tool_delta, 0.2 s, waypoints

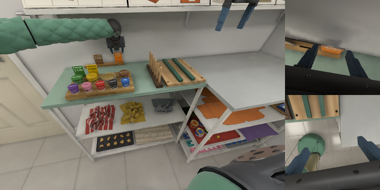R 356 90 516, 0 100 0, 94 0 34, 110. L -181 291 793, -12 80 59, 98 0 20, 63. Base. Camera 399, 0 67 74, 100 0 0

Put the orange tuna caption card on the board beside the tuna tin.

R500500500 L500502507 B500500500
